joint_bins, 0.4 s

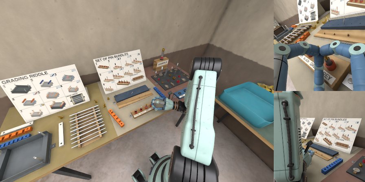R joints 62 51 119 79 99 -30, 329 -206 70, 77 63 -1, 35 -43 -83, 1, tips 0 -8 132, 8 5 132, -7 3 132. Torso joints 237. Base. Camera 38 160 638, 56 -44 -71, -62 -79 0

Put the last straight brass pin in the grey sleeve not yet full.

128 128 128 128 128 128 29 128 122 129 134 131 130 121 132 130 128 128 128 128
